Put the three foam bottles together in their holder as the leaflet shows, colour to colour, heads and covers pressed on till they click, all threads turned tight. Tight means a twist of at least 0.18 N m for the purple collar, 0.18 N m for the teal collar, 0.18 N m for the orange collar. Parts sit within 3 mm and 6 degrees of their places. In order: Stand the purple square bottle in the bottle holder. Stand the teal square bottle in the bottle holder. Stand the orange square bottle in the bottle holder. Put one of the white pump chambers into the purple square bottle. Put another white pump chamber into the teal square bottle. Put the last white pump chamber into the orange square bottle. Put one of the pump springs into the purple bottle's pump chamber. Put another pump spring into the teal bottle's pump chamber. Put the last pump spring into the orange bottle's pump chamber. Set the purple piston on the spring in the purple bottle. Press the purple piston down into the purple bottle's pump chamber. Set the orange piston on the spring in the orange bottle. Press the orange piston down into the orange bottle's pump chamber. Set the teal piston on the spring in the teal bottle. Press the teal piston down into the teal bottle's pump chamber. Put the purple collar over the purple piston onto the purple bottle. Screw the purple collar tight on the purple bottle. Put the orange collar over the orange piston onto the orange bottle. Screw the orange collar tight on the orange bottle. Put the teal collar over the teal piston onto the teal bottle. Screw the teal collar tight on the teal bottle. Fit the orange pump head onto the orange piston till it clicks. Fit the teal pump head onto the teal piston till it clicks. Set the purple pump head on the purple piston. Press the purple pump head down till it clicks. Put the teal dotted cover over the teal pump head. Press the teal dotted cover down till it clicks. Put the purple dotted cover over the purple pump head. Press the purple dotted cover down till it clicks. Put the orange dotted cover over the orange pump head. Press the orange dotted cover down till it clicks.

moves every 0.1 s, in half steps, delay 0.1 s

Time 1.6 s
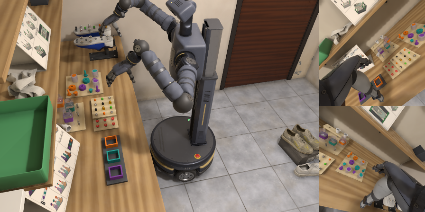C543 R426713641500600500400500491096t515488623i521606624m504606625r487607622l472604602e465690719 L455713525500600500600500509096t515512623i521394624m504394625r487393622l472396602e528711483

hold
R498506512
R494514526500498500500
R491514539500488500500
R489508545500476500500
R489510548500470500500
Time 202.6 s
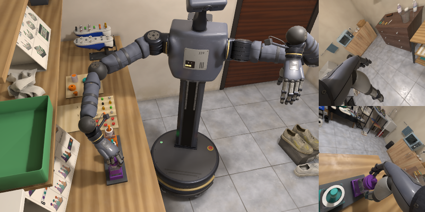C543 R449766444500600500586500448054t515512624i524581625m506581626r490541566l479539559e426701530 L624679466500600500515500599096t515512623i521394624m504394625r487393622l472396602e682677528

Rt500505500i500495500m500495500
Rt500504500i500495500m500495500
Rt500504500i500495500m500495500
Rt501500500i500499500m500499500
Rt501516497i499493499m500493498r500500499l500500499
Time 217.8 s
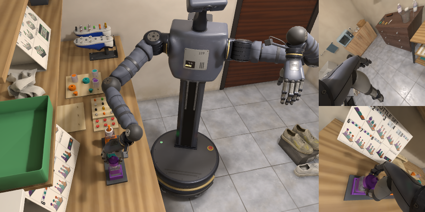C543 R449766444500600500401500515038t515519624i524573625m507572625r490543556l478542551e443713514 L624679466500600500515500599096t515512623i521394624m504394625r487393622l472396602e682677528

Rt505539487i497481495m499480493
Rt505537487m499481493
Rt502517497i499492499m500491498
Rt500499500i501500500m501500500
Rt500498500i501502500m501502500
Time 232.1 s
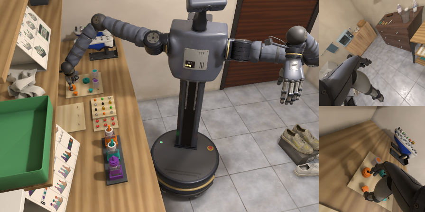C543 R362777598501600497478503597058t515510624i524583626m507583625r490540566l478540559e419675607 L624679466500600500515500599096t515512623i521394624m504394625r487393622l472396602e682677528

R483518546504516501500
R491512524
R496504507
hold
hold
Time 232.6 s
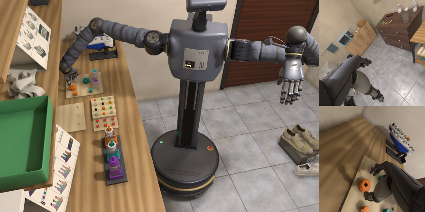C543 R357780610500600500490500600058t515510624i524583626m507583625r490540566l478540559e417679603 L624679466500600500515500599096t515512623i521394624m504394625r487393622l472396602e682677528

R501512496
R502526494
R499534494
R498534499
R500530500
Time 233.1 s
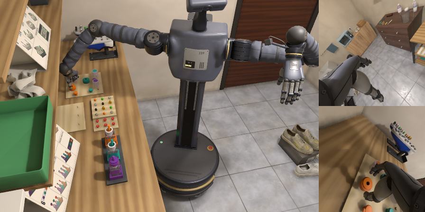C543 R358785609500600500490500600058t515510624i524583626m507583625r490540566l478540559e416681600 L624679466500600500515500599096t515512623i521394624m504394625r487393622l472396602e682677528

R502522501
R502512501
hold
hold
hold
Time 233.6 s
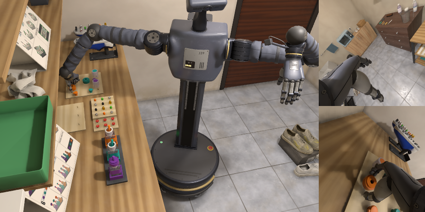C543 R358790609500600500490500600058t515510624i524583626m507583625r490540566l478540559e414684596 L624679466500600500515500599096t515512623i521394624m504394625r487393622l472396602e682677528

Rt500506500i500495500m500495500
hold
Ri500495500m500495500
Rt500504500i500495500m500495500
Rt500504500i500494500m500495500
Ri500494500m500495500
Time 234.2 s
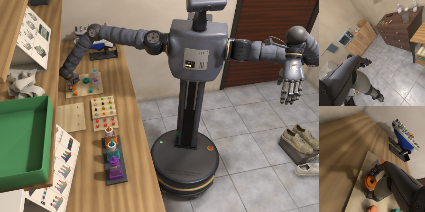C543 R358790609500600500490500600046t515516624i524577626m506577625r490540566l478540559e414684596 L624679466500600500515500599096t515512623i521394624m504394625r487393622l472396602e682677528

Rt500499500i500499500m500495500
Rt501505499i499497499m500498499
Rt502515498i499494499m500495499r500501498l501500498
Rt502524495i499489497m500492497r500500497
R500492500t502524495m499491497r500500497l501500497
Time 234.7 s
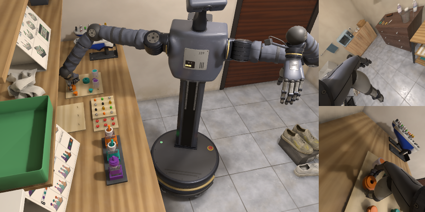C543 R358790609500600500490500600041t515518624i524573625m506574625r490540565l479540558e414684596 L624679466500600500515500599096t515512623i521394624m504394625r487393622l472396602e682677528

R500476500t502523495i498486497m499489497r500500497
R504462495498494499500t502523495r500500497l500500498e514480543
R510452485497480500500r500500497l500500498e519470555
R513452475496470499500r500500497l500500498
R514458470496466499500
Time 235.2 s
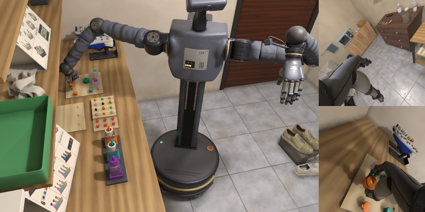C543 R359781607500600499480501598039t515518624i524573625m506573625r490540560l479540555e417679604 L624679466500600500515500599096t515512623i521394624m504394625r487393622l472396602e682677528

R515466469497464497500i499487497r500501497l500501498
R515472469497462497500
R514476470495462496500
R516478472495464496500r500501499l500501498
R516478472497464497500
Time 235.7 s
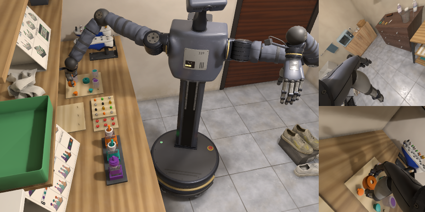C543 R363773598504600496448505585039t515518624i524572625m506573625r490541557l478541552e423670613 L624679466500600500515500599096t515512623i521394624m504394625r487393622l472396602e682677528

R515478469497464497500
R515480469497464497500t501524494r499501499
R516480472498464496500
R514480470497462495500
R514482470497462495500e516488518
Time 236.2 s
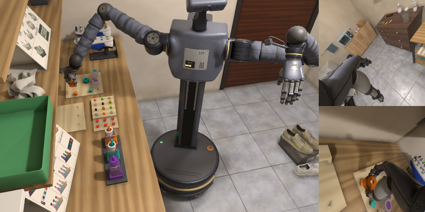C543 R367767590508600496422509562039t514519624i524572625m506573625r490542556l478542551e428664618 L624679466500600500515500599096t515512623i521394624m504394625r487393622l472396602e682677528

R516482472498464496500e516490518
R515482469498464496500
R515482469498464496500
R515482469498464496500
R516482472500464497500t503523495r500501500
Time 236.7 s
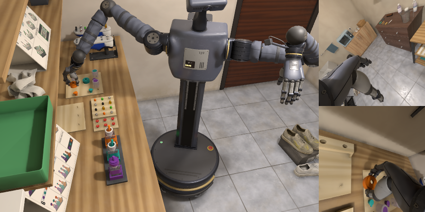C543 R371762582513599498407513534039t513519624i524572625m506573625r490542556l478542551e431661621 L624679466500600500515500599096t515512623i521394624m504394625r487393622l472396602e682677528

R516482472500464497500
R514482470498464496500
R514484470501462496500
R514484470501462496500
R516484472501464496500
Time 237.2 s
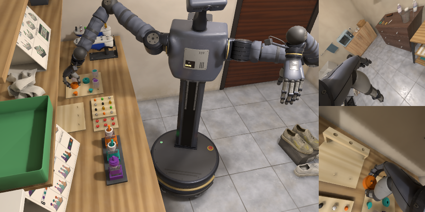C543 R376757573516599504401516496039t514519624i524572625m506573625r490543556l478542551e434657622 L624679466500600500515500599096t515512623i521394624m504394625r487393622l472396602e682677528

R516482472500464497500
R516482472500464497500e505496504
R514484473501464496500e503500503
R514484473503464497500
R513484472503462497500
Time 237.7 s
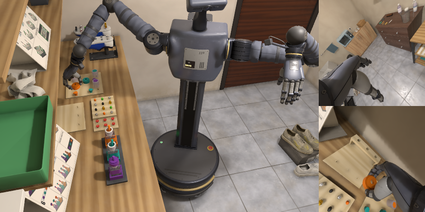C543 R380753566517598511409520463039t514519624i524572625m506573625r490543556l478542551e435655622 L624679466500600500515500599096t515512623i521394624m504394625r487393622l472396602e682677528

R516484472503462497500t504524495
R516484472501464498500
R517484473501464498500
R517484473501462498500
R516484474501462498500
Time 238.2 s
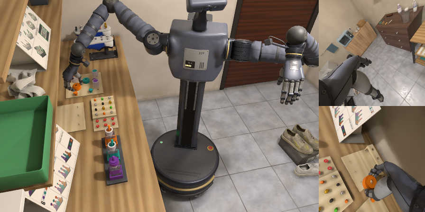C543 R384748558513597519428522434039t515519624i524573625m506573625r490543556l478542551e435656622 L624678466500600500515500599096t515512623i521394624m504394625r487393622l472396602e682677528

R514484473501464498500
R517484473501464498500
R519486474503462500500
R519486474503462500500
R517486473501464498500
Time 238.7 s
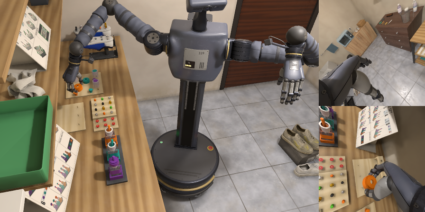C543 R389744551506597524456524414039t515519624i524573625m506573625r490543556l478542551e434659623 L624679466500600500515500599096t515512623i521394624m504394625r487393622l472396602e682677528

R517488473500464500500
R519490474500462500500
R522488474500462500500
R522488474500464500500
R523492472500464500500
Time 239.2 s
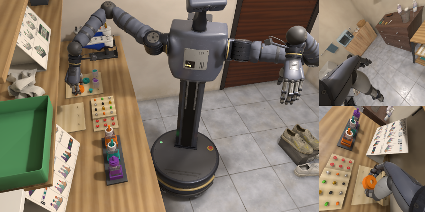C543 R393740544497597525489525404039t515519624i524573625m506573625r490543556l478542551e431664622 L624679466500600500515500599096t515512623i521394624m504394625r487393622l472396602e682677528

R523492472500464500500
R523494472498464499500
R526494472498464499500
R526496472498462499500t502524494i497487497m501489496
R527496470497462497500
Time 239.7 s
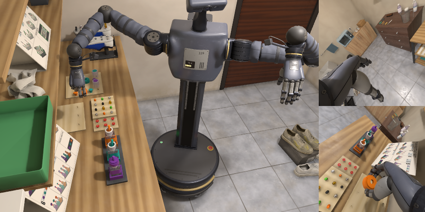C543 R400738536489597522523524406039t515519624i524573625m506573625r490543556l478542551e427668619 L624679466500600500515500599096t515512623i521394624m504394625r487393622l472396602e682677528

R527498470497464497500
R528500469498464499500
R530502467497464497500
R530502467498464496500
R531502469498464496500
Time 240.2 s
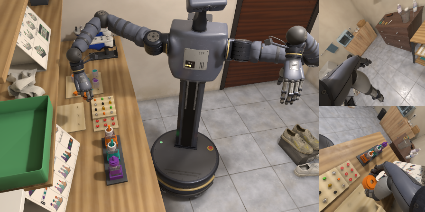C543 R407738527484598515555521419039t515518624i523573625m507573625r490543556l478542551e422673612 L624679466500600500515500599096t515512623i521394624m504394625r487393622l472396602e682677528

R532504467497464495500
R534506466497464495500
R534508466498464496500
R535508464498464496500
R536508462497464495500
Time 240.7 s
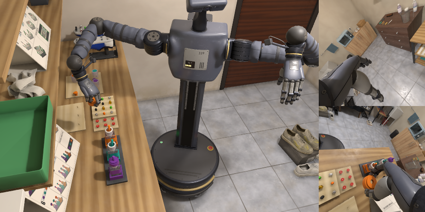C543 R416740517485599507580517443039t515518624i523573625m507573625r490543556l478542551e417678602 L624679466500600500515500599096t515512623i521394624m504394625r487393622l472396602e682677528

R536508462498464493500
R536510462498464493500t501524494i499487497m500490497
R536512462498464493500
R537514461501464493500
R537514461501464493500
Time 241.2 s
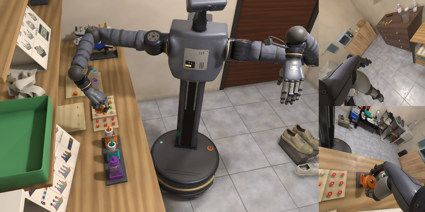C543 R427743506490599500596510473039t514519624i524573625m507573625r490543556l478542551e413684588 L624679466500600500515500599096t515512623i521394624m504394625r487393622l472396602e682677528

R539516459501464493500
R539518459501464493500
R539520459501464493500
R540522458502464494500e507522425
R536524462502468494500
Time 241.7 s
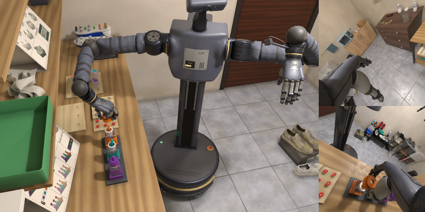C543 R438748495497600499600503508039t514519624i524572625m507573625r490543556l478542551e412692569 L624678466500600500515500599096t515512623i521394624m504394625r487393622l472396602e682677528

R527522470501476496500
R517518483500486497500
R508508494501494498500
R502502501
hold
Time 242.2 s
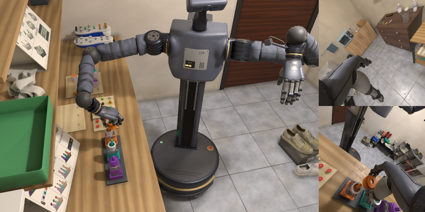C543 R443752489500600501597500524039t514519624i524572625m507573625r490543556l478542551e414696556 L624679466500600500515500599096t515512623i521394624m504394625r487393622l472396602e682677528

Rt504524494
R492500504
R477502512
R470506517
R474512515
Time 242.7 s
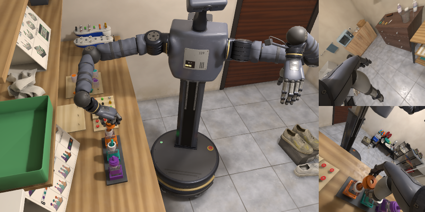C543 R440753491500600500597500524039t515519624i524573625m507573625r490543556l478542551e414696558 L624679466500600500515500599096t515512623i521394624m504394625r487393622l472396602e682677528

R484520510
R493528505
R500530500
R501524498
R500516500
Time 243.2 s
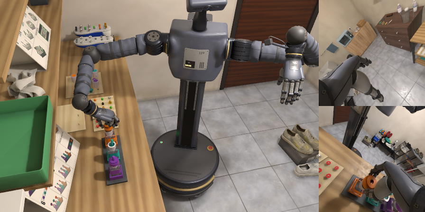C543 R437759493500600501597500524039t515519624i524573625m507573625r490543556l478542551e413697559 L624679466500600500515500599096t515512623i521394624m504394625r487393622l472396602e682677528

hold
hold
hold
R499496502
R499480502
R500470500
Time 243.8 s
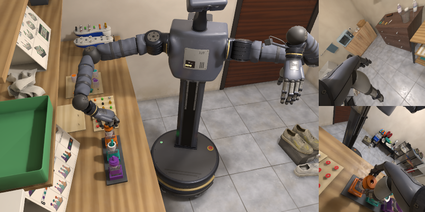C543 R437759493500600500597500524039t515518624i524572625m507573625r490543556l478542551e413697559 L624679466500600500515500599096t515512623i521394624m504394625r487393622l472396602e682677528

R501468498
R514478493
R524488486
R527494483
R524496486
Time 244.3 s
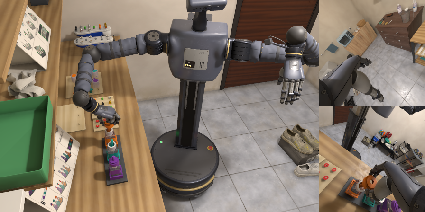C543 R440753491500600500597500524039t515518624i524572625m507573625r490543556l478542551e413696558 L624678466500600500515500599096t515512623i521394624m504394625r487393622l472396602e682677528

R514496493
R504498498
hold
hold
R485500509
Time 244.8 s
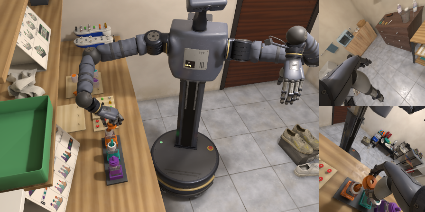C543 R443752489500600500597500524039t515518624i524572625m507573625r490543556l478542551e414697556 L624678466500600500515500599096t515512623i521394624m504394625r487393622l472396602e682677528

R472502518
R473506520
R482514516
R492524506
R499530502
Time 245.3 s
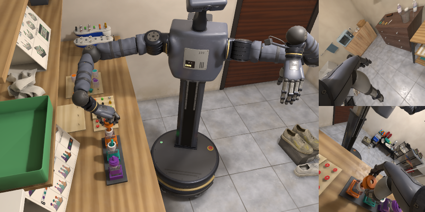C543 R438754493500600500597500524039t515518624i524572625m507573625r490543556l478542551e413696560 L624678466500600500515500599096t515512623i521394624m504394625r487393622l472396602e682677528

R501528498
R500520500
R500510500
hold
hold
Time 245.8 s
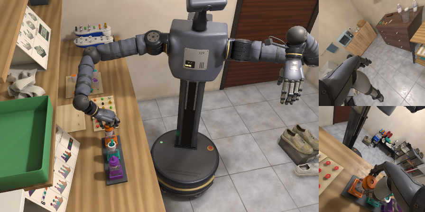C543 R438760493500600501597500524039t515518624i524572625m507573625r490543556l478542551e413698559 L624679466500600500515500599096t515512623i521394624m504394625r487393622l472396602e682677528

hold
R499506502495500503500
R499512502489500507500
R500514500491500505500
R500514500496502502500
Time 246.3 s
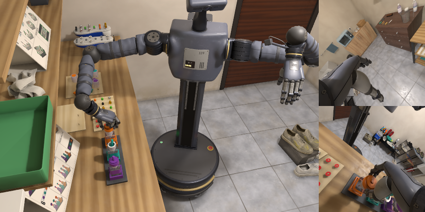C543 R437762493497600496597504524039t515518624i524572625m507573625r490543556l478542551e413697561 L624679466500600500515500599096t515512623i521394624m504394625r487393622l472396602e682677528

R498510499504510498500
R497508497507518495500t502524494i498488498m499490497
R497510497507524495500
R497512497507530495500
R498508499504532495500
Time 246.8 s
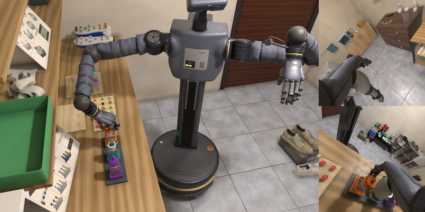C543 R437764492499600500600501509039t514519624i524573626m506574625r490543556l478542551e413698562 L624679466500600500515500599096t515512623i521394624m504394625r487393622l472396602e682677528

R500504500500530497500
R500504500499524502500
R497504500499518502500
R497504500500510500500
hold
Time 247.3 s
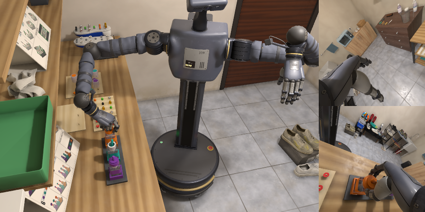C543 R437765492500600500599500487039t514519624i524573626m506574625r490543556l478542551e412696567 L625679466500600500515500599096t515512623i521394624m504394625r487393622l472396602e682677528

hold
hold
R498504499500528500500t503527492i498484496m500487496
R498504499500558500500t505539486i498478494m500481494
R499504502500580500500t505541485i498477494m500480493
R497504503500590500500t505542484i497476493m499479492
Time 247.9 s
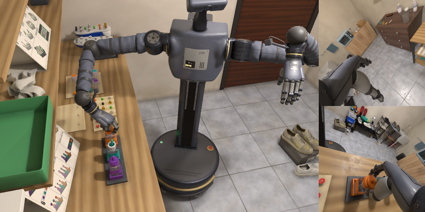C543 R437765492500600500594500465038t514520624i524573626m506574625r490543556l478542551e412694572 L624679466500600500515500599096t515512623i521394624m504394625r487393622l472396602e682677528

R497504500500584500500
R497504500500572503500
R499504502500564503500
R499504502500560500500
R499504502500556500500
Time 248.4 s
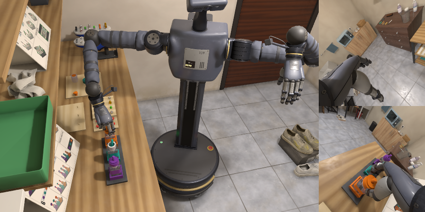C543 R437765492499600500547501412038t513520624i524572626m505573625r490543556l478542551e412686584 L625679466500600500515500599096t515512623i521394624m504394625r487393622l472396602e682677528

R498504499500554500500
R500504500500556500500
R499504502502560501500
R497504500502564501500
R497504500500568500500
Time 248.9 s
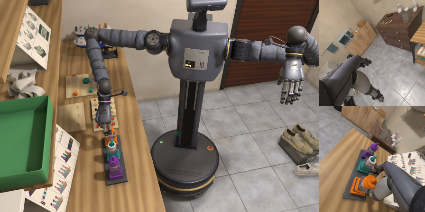C543 R437765492500600500495500400038t513520624i524572626m505573625r490543556l478542551e412685586 L624679466500600500515500599096t515512623i521394624m504394625r487393622l472396602e682677528

R497504500502580501500t507542484m500479493
R497504500502592501500
R498502499500586503500e498540433
R498502499500570503500
R497502500502540501500
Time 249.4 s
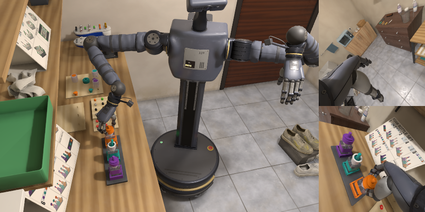C543 R437765492501600500429500430038t514520624i524572626m506573625r490543556l478542551e412693575 L624679466500600500515500599096t515512623i521394624m504394625r487393622l472396602e682677528

R499502502502514501500
hold
hold
R499504502t505533489i497482495m500485495
R500506500502496501500t501512498i499494499m500495499
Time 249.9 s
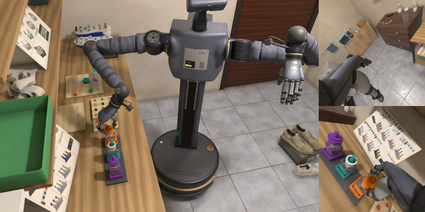C543 R437765492500600500418500443038t514520624i524572626m506573625r490543556l478542551e412695570 L624678466500600500515500599096t515512623i521394624m504394625r487393622l472396602e682677528

R499504502502474501500t500499500i500501500m500501500
R497504500501448498500t500498500i500502500m500502500
R499506502501424498500t500497500i500503500m500503500
R499504502500410500500t499497500i500504500m500504500
R499500502500416500500t500493500i500508500m500508500r500499502l500499504
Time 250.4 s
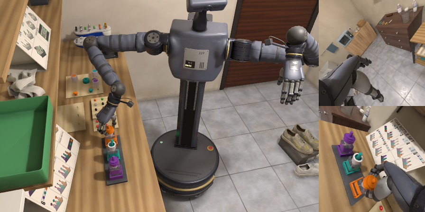C543 R437766492500600501442501418044t515516624i524575626m506575625r490543556l478542551e412691578 L624679466500600500515500599096t515512623i521394624m504394625r487393622l472396602e682677528

R500498500498426499500t500496500i500506500m500505500r500498506l500499503
R500498500498432499500t501498500i500503500r500499504l501498506
R497498500498440499500t501501500l500500503
R498498499498444499500r500500502l500500503
R498500499499446502500t500501500l500500502
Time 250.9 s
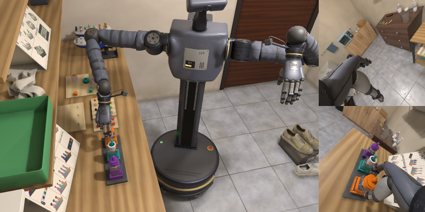C543 R437766493500600501508501400055t515511624i524582626m506582625r490541561l478540556e412685586 L624679466500600500515500599096t515512623i521394624m504394625r487393622l472396602e682677528

R500500500499446502500r500500502
R500500500500444500500r500500502
R500500500500442500500r500500502l501500501
R501500498500436500500r500500502
R503500500501420498500l501500501
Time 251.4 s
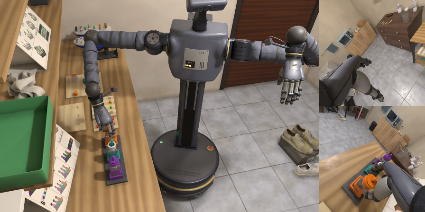C543 R437766492499600500556501417054t515512624i524582626m506582625r490541564l478540558e412687583 L624679466500600500515500599096t515512623i521394624m504394625r487393622l472396602e682677528

R502500501501408498500r500499501
R500500500498404499500r500499501
R500498497500408500500e507532425
R501500498500420500500
R500500500500438500500
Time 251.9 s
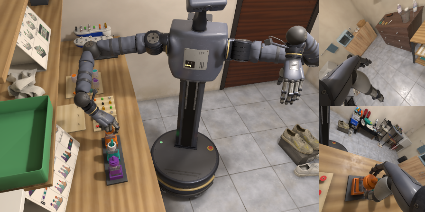C543 R437766492501600500599500485054t515512624i524582626m506582625r490540566l479540559e412696567 L624678466500600500515500599096t515512623i521394624m504394625r487393622l472396602e682677528

R499500502502468501500
R499500502500490503500
hold
hold
Rt500505500i499495500m501495500
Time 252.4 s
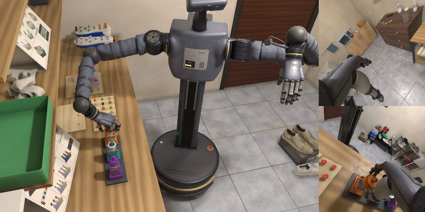C543 R437766492500600500599500514054t515512624i524582626m506582625r490540566l479540559e413699560 L624679466500600500515500599096t515512623i521394624m504394625r487393622l472396602e682677528

hold
Rt500505500i500495500m500495500
Rt500504500i500494500m500495500
Rt500504500i500494500m500495500
Rt500501500i500498500m500499500
